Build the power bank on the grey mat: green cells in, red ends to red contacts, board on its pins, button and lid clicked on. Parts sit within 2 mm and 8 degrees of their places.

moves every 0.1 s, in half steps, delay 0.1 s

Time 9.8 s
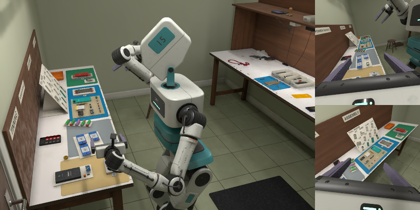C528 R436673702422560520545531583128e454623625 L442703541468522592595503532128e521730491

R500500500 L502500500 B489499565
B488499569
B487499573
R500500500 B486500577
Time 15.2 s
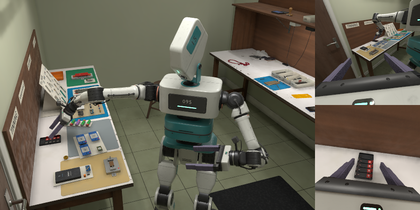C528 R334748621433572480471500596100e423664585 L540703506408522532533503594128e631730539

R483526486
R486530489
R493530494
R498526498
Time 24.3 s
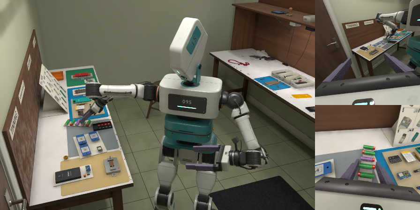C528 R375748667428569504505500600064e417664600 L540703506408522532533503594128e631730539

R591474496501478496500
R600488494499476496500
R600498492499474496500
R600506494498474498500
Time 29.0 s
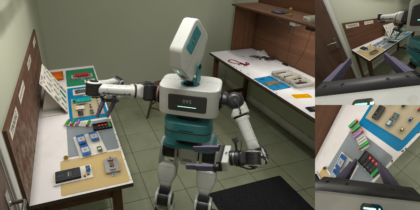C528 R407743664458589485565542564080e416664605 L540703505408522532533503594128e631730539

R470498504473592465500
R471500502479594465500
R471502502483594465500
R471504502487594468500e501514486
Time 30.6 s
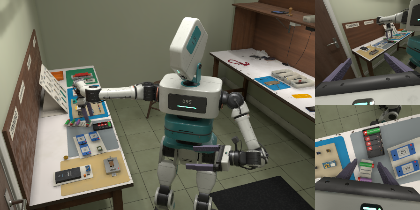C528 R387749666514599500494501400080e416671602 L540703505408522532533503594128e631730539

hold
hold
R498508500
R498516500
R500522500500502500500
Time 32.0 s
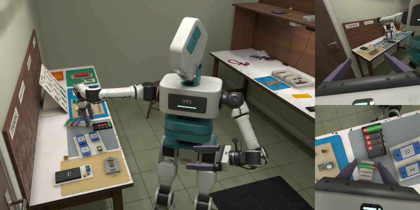C528 R387755666514599499492500400080e415672603 L540703506408522532533503594128e631730539

hold
hold
hold
hold
R500488500498498502490
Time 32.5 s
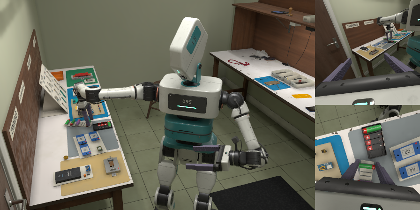C528 R387755666514599499492500400064e415672603 L540703506408522532533503594128e631730539

R502472498498492502500
R509456498494470509500
R513448497490442516500
R519456498491422523500e509476477
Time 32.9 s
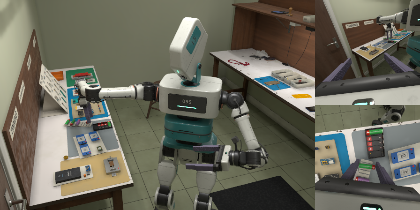C528 R388748666509600498509497400064e416670602 L540703505408522532533503594128e631730539

R524470495492408527500e508480481
R524480495495402530500
R524486495501402531500
R524490495505404532500
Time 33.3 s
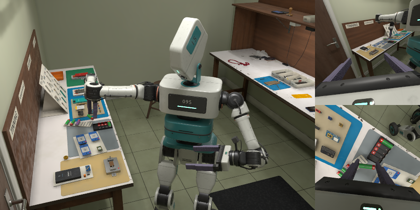C528 R393742665490599493571502430064e418664598 L540703506408522532533503594128e631730539

R525492498509404533500
R525494498515404534500
R523496497521406535500e497498512
R524498495525408536500e495506515
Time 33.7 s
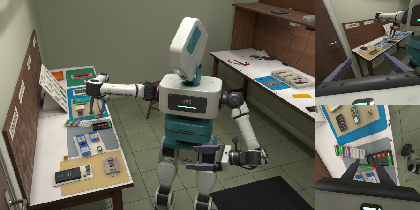C528 R398740664471595488596529495064e418660598 L540703506408522532533503594128e631730539

R526500496528410537500e492508525
R526500496532412540500e489510530
R524502495536412541500
R523504497542416540500
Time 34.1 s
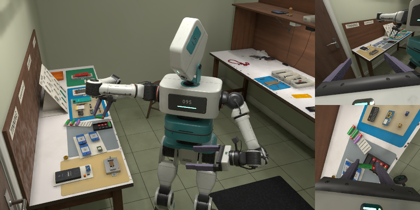C528 R404740663453587484564546561064e417662603 L540703506408522532533503594128e631730539

R526508496546418541500
R525510498549422544500
R525514498551428545500
R523524497547438537500
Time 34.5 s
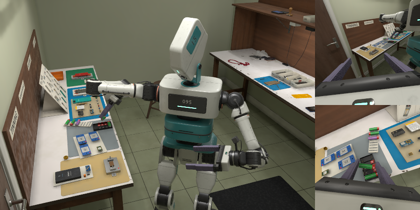C528 R409742662437575480502527596064e414666614 L540703505408522532533503594128e631730539

R517530498538452529500
R509530498523472517500
R504524499509488506500
R502514498504496501500
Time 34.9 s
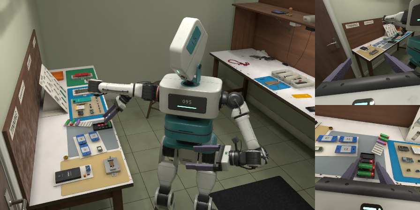C528 R413748662430567477471501596064e413671627 L540703506408522532533503594128e631730539

hold
hold
hold
hold
R498502500500502500500
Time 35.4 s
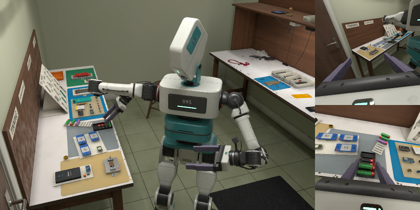C528 R413749662430568478470500595064e413671628 L540703506408522532533503594128e631730539

R496506501
R498510500
R500512500
R500514500
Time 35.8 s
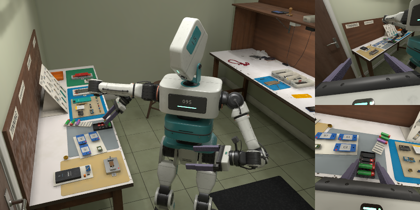C528 R412751662430568478471500596064e413671628 L540703506408522532533503594128e631730539

R500514500
R502514500
R502514500
R502518500
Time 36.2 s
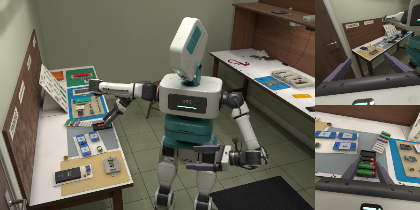C528 R412753662429567478470500596064e413672630 L540703505408522532533503594128e631730539

R502520500
hold
hold
R500506500
R500502500501502496512
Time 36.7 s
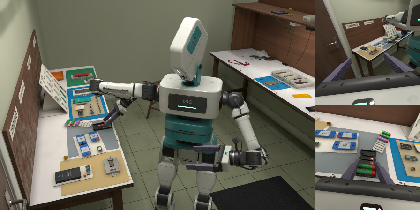C528 R412754662429566478470500596064e414672631 L541703505408522532533503594128e631730539

R500500500
hold
R500500500500500500500
hold
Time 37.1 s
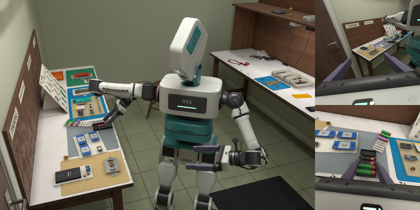C528 R412754662429567479471500596064e414672630 L540703506408522532533503594128e631730539

hold
hold
hold
R498488500
R496474501495506497504
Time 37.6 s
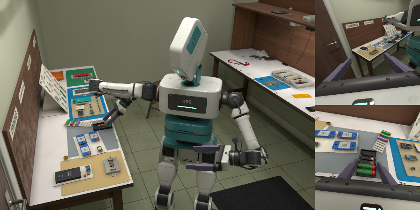C528 R412754662429567478471500596076e414672630 L540703506408522532533503594128e631730539

R483462502479522483500
R469456503463542471500
R456466502455558463500e511442427
R450478503450570458500e521416445
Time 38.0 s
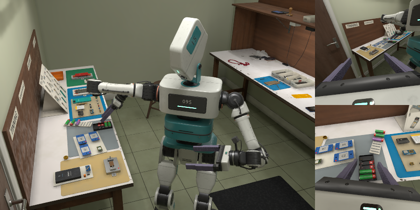C528 R407746662436574480495522597080e413668620 L540703505408522532533503594128e631730539

R450484505450576458500e527404463
R451488507456576459500e533406483
R453492508461576462500e528432486
R455494506467576464500
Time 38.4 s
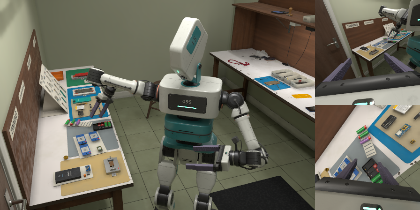C528 R395742664452586483561546564080e420645611 L540703506408522532533503594128e631730539

R456496504471576465500
R456498504473576465500
R458500505477578468500
R458500505480582469500
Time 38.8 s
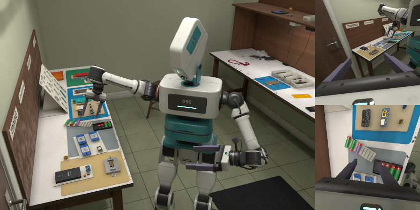C528 R386742665467593487592535517080e421644608 L540703505408522532533503594128e631730539

R458500505482582469500
R456502504486584470500
R455502506491586469500
R455504506492588472500
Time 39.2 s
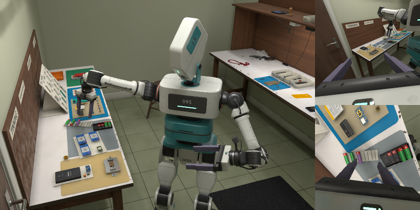C528 R377742666483598492589511455080e419649607 L540703506408522532533503594128e631730539

R455506506498590473500
R454508504502588474500e483552531
R454508504506586475500e482560545
R456514504507582477500e487562557
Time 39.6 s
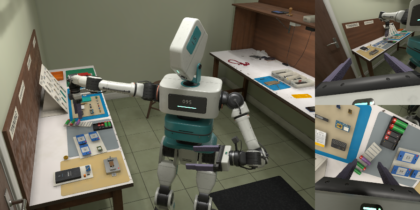C528 R367743667502600496543496410080e415660613 L540703505408522532533503594128e631730539

R462520506510572482500
R470524504509554488500
R484524500505530495500
R492518498502512500500
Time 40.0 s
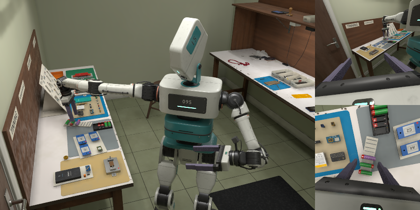C528 R360748668514599499496500400080e413672627 L540703506408522532533503594128e631730539

hold
hold
hold
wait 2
R498508500498500500500
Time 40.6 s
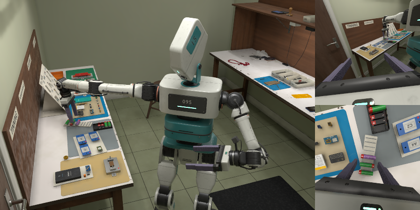C528 R360749668514599500493501400080e413673628 L540703506408522532533503594128e631730539

R496516499
R498522500
R498524500
R500518500
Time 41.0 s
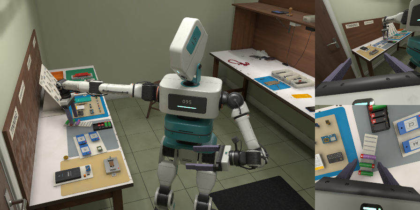C528 R359752668514599499493500400080e413674630 L540703506408522532533503594128e631730539

R500512500
hold
hold
hold
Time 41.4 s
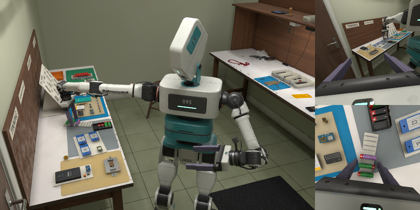C528 R359755668514599499493500400080e414675631 L540703506408522532533503594128e631730539

R500500500500500500473
hold
hold
hold
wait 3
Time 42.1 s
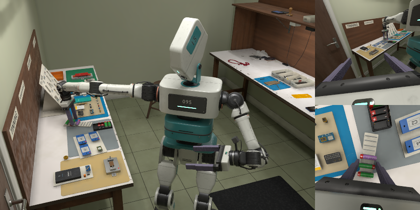C528 R359755668514599499494500400064e414675631 L540703506408522532533503594128e631730539

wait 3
R502488500
R504474499498494502500
R513464497494472509500
R524458495493452515500
